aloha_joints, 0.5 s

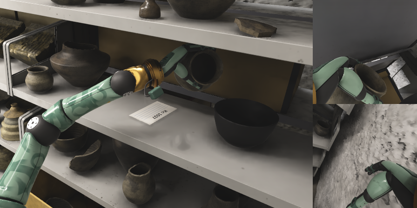R joints 156 3 1 67 -3 -52 -1, 500 -184 1248, 0 0 -100, 100 0 0, 81, tips 13 -10 103, 18 89 104, 3 90 105. L joints 152 56 55 69 58 24 -115, 537 386 1460, 93 1 -37, -35 -33 -88, 79, tips 12 8 104, 18 -85 105, 4 -84 107. Torso joints 770. Camera 280 -193 1661, 21 87 -44, 98 -21 5
[2.655, 0.975, 0.959, 1.197, 1.006, 0.426, -1.999, 0.99, 0.012, 0.008, 0.104, 0.018, -0.085, 0.105, 0.004, -0.084, 0.107, 2.721, 0.053, 0.014, 1.168, -0.046, -0.904, -0.011, 1.00, 0.013, -0.010, 0.103, 0.018, 0.089, 0.104, 0.003, 0.090, 0.105, 0.770]

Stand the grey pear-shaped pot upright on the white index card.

[2.740, 1.088, 0.986, 1.249, 1.155, 0.563, -1.875, 0.80, 0.010, -0.025, 0.106, 0.020, -0.066, 0.108, 0.002, -0.071, 0.107, 2.721, 0.055, 0.013, 1.169, -0.047, -0.903, -0.012, 1.00, 0.013, -0.010, 0.103, 0.018, 0.089, 0.104, 0.003, 0.090, 0.105, 0.770]
